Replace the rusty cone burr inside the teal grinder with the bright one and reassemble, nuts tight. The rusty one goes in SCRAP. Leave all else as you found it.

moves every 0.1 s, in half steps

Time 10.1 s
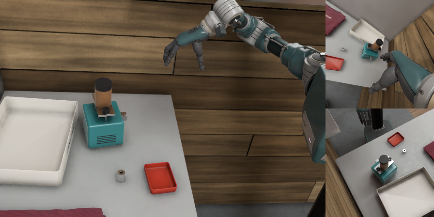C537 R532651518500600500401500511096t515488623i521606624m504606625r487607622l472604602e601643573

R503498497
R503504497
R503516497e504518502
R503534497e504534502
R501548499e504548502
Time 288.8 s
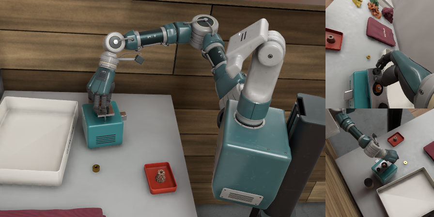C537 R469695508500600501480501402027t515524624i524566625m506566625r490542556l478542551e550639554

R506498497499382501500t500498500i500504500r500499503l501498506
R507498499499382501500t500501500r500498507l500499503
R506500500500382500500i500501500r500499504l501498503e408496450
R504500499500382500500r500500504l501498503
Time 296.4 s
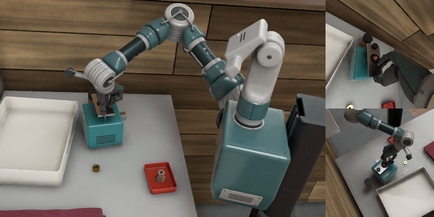C537 R470695509500600499521501598030t515524625i523569626m506569625r490540566l478539559e525624535

R500498497500382503500
R500498497500384503500
R500498497499384501500t500504500i500497500m500498500
R500500497499384501500t500506500i500494500m500495500e600542562
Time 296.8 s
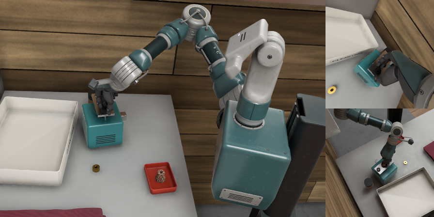C537 R469695509501600500435501576027t515526625i523567626m506568625r490540566l478539559e540628546

R497500497497384503500t500506500m500495500
R497498497498388504500t500501500i500494500m500495500
R496498498498394504500i500494500m500495500
R496498498498424504500i500499500m500495500e552532520
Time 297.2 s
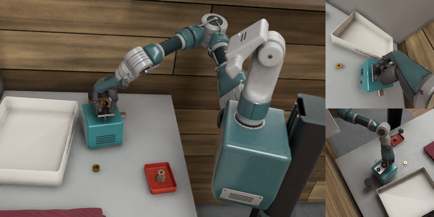C537 R469695509501600501401500511021t515526625i524562626m506562626r490540566l478539559e558638556

R499498499497462503500m500495500
Rt500504499i500498499m500499500
Rt500511497i500493498m500497498r500500499
Rt500516496i499491498m500495497r500500497l501500497
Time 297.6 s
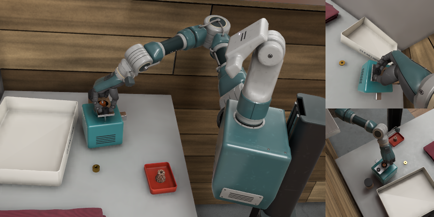C537 R468695509500600500400500502019t516526625i524560625m506560625r490540566l478539559e561639557

R501500499500510500500i499493498
R501500499501544499500t500515496r500500497e475510497
R501500501502582496500t501516496i499493498m500495498r500500497l501501498
R503502503502606496500m500494497l501501498
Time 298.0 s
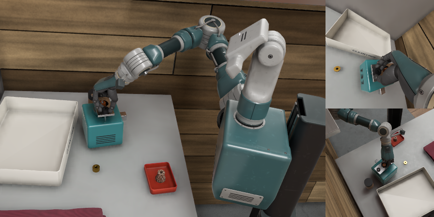C537 R469695509501600499408501538018t515527625i525560626m506560625r490540562l479540555e556640556

R504500504501614499500t502517495i498492497m500493497r500500497l500500498
R506502503501618499500t503519495i498491497r500500497l500500498
R506502503503618497500t503520494m499492497l500500498e402460444
R506502503503618497500m499493497r500501497l500501498
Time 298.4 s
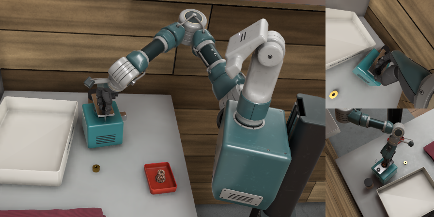C537 R469695509499600499463501593017t515527625i525559625m506559625r491540559l479540553e537633547

R507502502503618497500e419470439
R507502502502620496500l500501499e432474440
R507500499502620496500r499501499l500501499e442478445
R507500499500618497500e453492456
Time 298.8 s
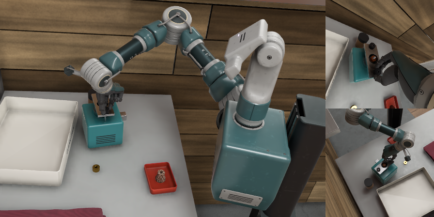C537 R470695508499600500541500591017t515527625i525558625m506558625r490541557l478541551e523627535

R506500497500618497500
R506500497500618497500r500502499
R504500496500620497500
R504500496501620499500e494518503
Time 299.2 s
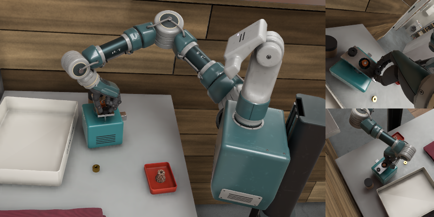C537 R470695508500600500590500543017t514527625i525558625m506559625r490543556l478542551e518630532

R503500494500618500500t505521494
R502500496500618500500
R502500496499620499500
R499500496499620499500e543506539
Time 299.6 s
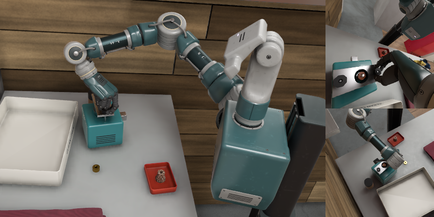C537 R470695507500600501589500455017t514527625i525558625m506559625r490543556l478542551e521633536

R499500496500618500500
R499498496500618500500e569516555
R497498497499620501500t505520494i497491496
R496498498499620501500e595524559
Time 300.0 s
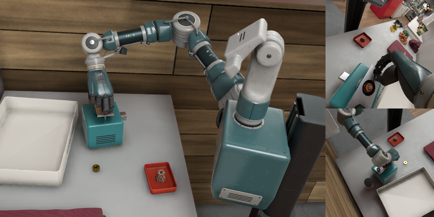C537 R469696507501600501530501404017t515528624i524560625m506559625r490543556l478542551e534634546

R496498498500620503500t504516496i498492498m500494498e596524552
R496498498499618501500t501506499i500496499m500498499e599528546
R496496498499614501500t499499500i501499500m500500499
R497496497499578501500t500498500i500501500m500501500e562516521
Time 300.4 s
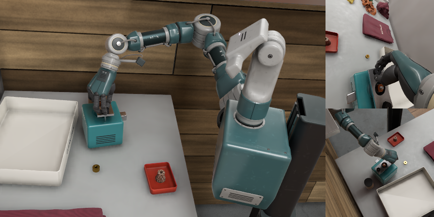C537 R469696508501600501454501411020t513526625i525560626m506561625r490543556l478542551e552638554

R497498497499530501500t501498500i500502500m500501500
R501500499500466503500t501498500i499502500m500502500e480522500
R504500499501416501500t501496500i500506500m500506500r500499501l500500501
R504498499500388500500i499508499m500508500r500498504l500500503
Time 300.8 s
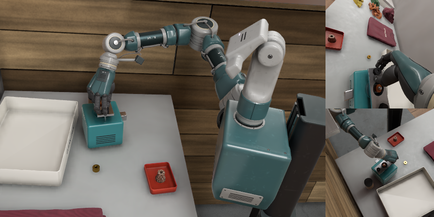C537 R469696508500600501481501402027t515522625i525565626m506565625r490543556l478542551e550641554

R503496497499380501500t501500499r500499503l500499503
R506496497499378501500t500502500i499503500r500499506l501498505
R507498499499378501500t500503500l500499503e406492448
R506498500500378500500
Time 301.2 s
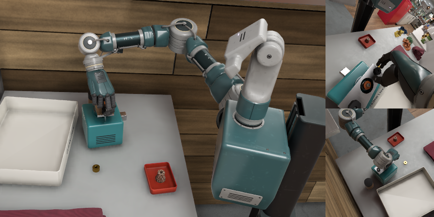C537 R469695508499600500560500420031t515524625i524570626m506569625r490541563l478540556e532641546

R503498500500380500500r500500502l500500502e425486444
R503500497501380501500r500500502e438480446
R504500499501378501500r500500502e452466449
R506498500501378501500l500500501e466452452
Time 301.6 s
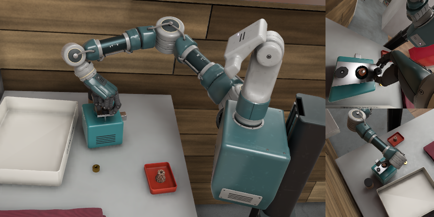C537 R470696508499600500598501480030t515524625i524569626m506569625r490541565l478540558e520637536

R506498500501380501500t500503500i500497500m500498500r500499501l501499502e483446461
R504500502501380501500t500506500i500494500m500495500r500499501
R504500502500380500500
R504500502500380500500t500501500i500494500m500495500e518486510
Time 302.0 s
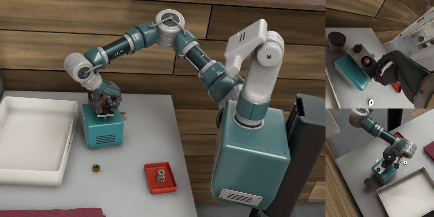C537 R470695508499600500581501559024t515526625i524565626m506565625r490540566l479539560e518629532

R504500502500384500500i500494500m500495500
R504498502500420500500t499500499i500494500m500495500
Ri500494500m500495500
R501500499i500499499m500495500
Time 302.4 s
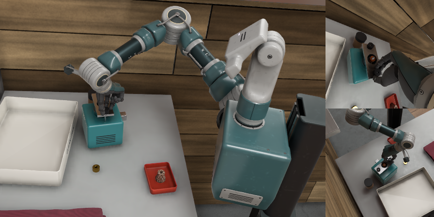C537 R470695509500600500538500593021t516522625i524558626m506559625r490540566l479539560e523627535

R500500497501500501500m500495500
Rm500495500
R503498497t500506499i499497499m500499499
R503498497500522500500t500513497i499493498m500496497r500500498l500501498
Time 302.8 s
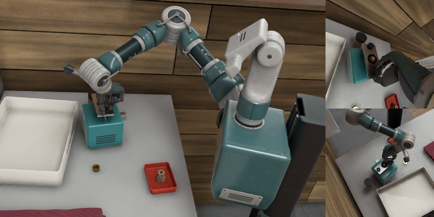C537 R470696509500600500538500593020t516523625i524559625m506557626r490540566l479539560e523627535

R503500497500564500500t501519496i498491498m500494496r500500497l500500497e479506484
R503500494500602500500l501500497
R503498494501618499500t504518496m499493497r500500497l501500497
R503498494500616497500t506519495m499491496r500500497
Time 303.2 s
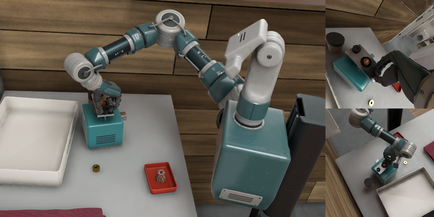C537 R470696508500600500587500548018t512525624i523557626m506558625r490540562l479539556e518629532

R503498494501604499500t507521494i498491496m499489495r500500497l500500498e494516503
R500498494500594500500t508523494i498490496m499488494r500500497l500500498
R500498494500588500500l500500498
R499498496500588500500t510522494r500501497l500501498
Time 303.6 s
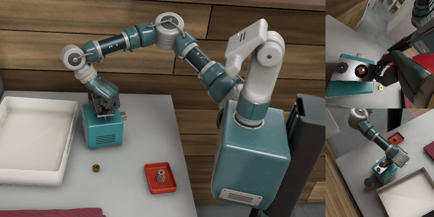C537 R470696508500600500600500493016t510526624i524557625m505557625r491540559l479539554e518632533

R499498496500586500500i498489496l500501498e523508525
R499498496500588500500t512521494
R497496494501588501500t512521494r499501499l500501499
R497496494500572500500
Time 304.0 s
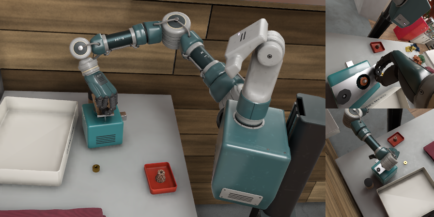C537 R470696508500600501574500433016t511527624i525557625m505559626r490541557l478541552e525633539

R499496496500542500500m500486493r499501499l500501499
hold
Rt513521494m500485493r500502499
R499498496
R499498496501502501500
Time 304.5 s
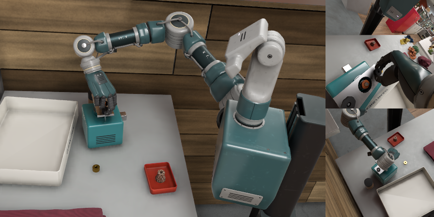C537 R470696507501600500566499425016t512527624i525557625m507559626r490543556l478542551e527634541

R499498496501524501500
R496498496501552501500t514521493m498485492
R496496496501570501500e550514535
R496496496501570501500
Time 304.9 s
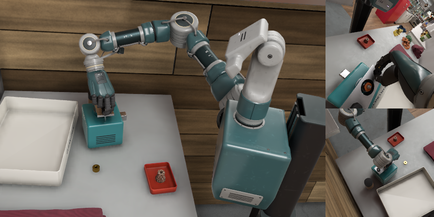C537 R470696507501600501543500410016t513527624i525557625m505559626r490543556l478542551e533635545

R496496496500548503500
R497496497500522503500
Ri496485494m501490495
Rm501493497
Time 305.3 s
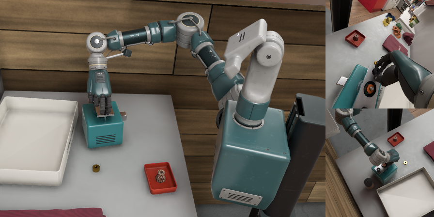C537 R469696507500600500523500403015t515526624i525559626m505554623r490543556l478542551e537636548

hold
R506498500500498500500t506512497i497491497m500496498
R506498500501488499500t500501500i499499500m499499500
R506498500503484500500t500499500i500501500m499500500
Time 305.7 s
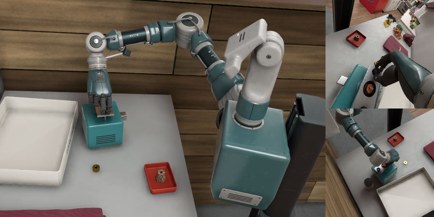C537 R469696507500600499526499403017t515526624i525560626m506555624r490543556l478542551e537636548

Rt500498500i500501500m499501500
Ri500502499m500502499
R504500499t500497499i500502499m500502499
Rt500495500i500510499m501511500r500499502l500499501
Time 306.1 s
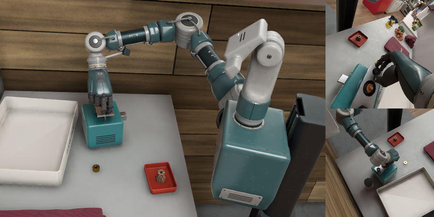C537 R469695507500600500529500404023t515523624i526563626m505559624r490543556l478542551e536636547

Rt500498500i499508499m501513500r500498506l501498505
Rt500501501i498505500m502514501r500499504l500499504
Rt500503500m501504501r500497504l500499503
R500494497r500498504l500500502
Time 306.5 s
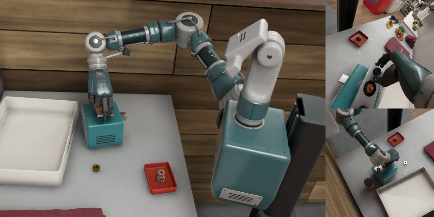C537 R469696507500600500530500405034t515522624i524570625m507572625r490541561l478540555e536636547

R501486499t500502500m500497500
R501468499500496500500l501500502
R501452501500490500500m500499500r500500502
R498450507500472500500r500501502l500500502
